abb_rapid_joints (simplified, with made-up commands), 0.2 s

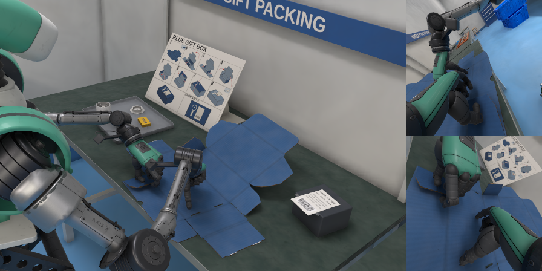R joints 45 28 -50 95 49 -62 -15, 524 -25 14, 12 -5 -99, 51 86 2, 69, tips 15 -12 123, 15 101 125, 6 43 74, -10 40 66, -21 39 59. L joints 26 41 -36 110 75 -57 -40, 429 57 17, 6 -22 -97, -27 94 -23, 22, tips 16 -21 107, 17 -73 107, 6 -44 74, -10 -40 66, -22 -39 60. Torso joints 250. Base. Camera -33 -926 817, 48 73 -49, 85 -52 6
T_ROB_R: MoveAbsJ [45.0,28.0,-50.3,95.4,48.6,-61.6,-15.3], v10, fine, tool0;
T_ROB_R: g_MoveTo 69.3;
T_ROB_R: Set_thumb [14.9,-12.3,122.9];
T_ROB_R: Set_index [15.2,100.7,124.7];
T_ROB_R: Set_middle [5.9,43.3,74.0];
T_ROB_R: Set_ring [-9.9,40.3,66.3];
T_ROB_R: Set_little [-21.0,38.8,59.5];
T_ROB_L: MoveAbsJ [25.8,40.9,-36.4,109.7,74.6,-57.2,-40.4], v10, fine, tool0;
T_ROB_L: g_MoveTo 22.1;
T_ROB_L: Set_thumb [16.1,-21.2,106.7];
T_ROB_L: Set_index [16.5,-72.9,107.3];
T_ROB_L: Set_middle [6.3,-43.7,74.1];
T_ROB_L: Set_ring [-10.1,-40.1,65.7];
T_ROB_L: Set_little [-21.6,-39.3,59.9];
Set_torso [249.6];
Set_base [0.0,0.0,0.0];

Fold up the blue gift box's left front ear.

T_ROB_R: MoveAbsJ [44.5,27.7,-50.8,94.0,48.1,-61.2,-15.4], v50, fine, tool0;
T_ROB_R: g_MoveTo 54.3;
T_ROB_R: Set_thumb [20.1,-3.5,125.6];
T_ROB_R: Set_index [16.2,91.4,126.6];
T_ROB_R: Set_middle [5.9,43.3,73.9];
T_ROB_R: Set_ring [-10.1,40.0,66.2];
T_ROB_R: Set_little [-21.2,39.0,59.8];
T_ROB_L: MoveAbsJ [26.1,40.7,-36.4,109.2,74.8,-57.3,-40.6], v10, fine, tool0;
T_ROB_L: g_MoveTo 22.6;
T_ROB_L: Set_thumb [16.1,-20.9,105.9];
T_ROB_L: Set_index [16.4,-72.5,107.2];
T_ROB_L: Set_middle [6.3,-43.7,74.2];
T_ROB_L: Set_ring [-10.2,-40.2,65.4];
T_ROB_L: Set_little [-21.3,-39.4,60.0];
Set_base [0.0,-0.3,0.0];
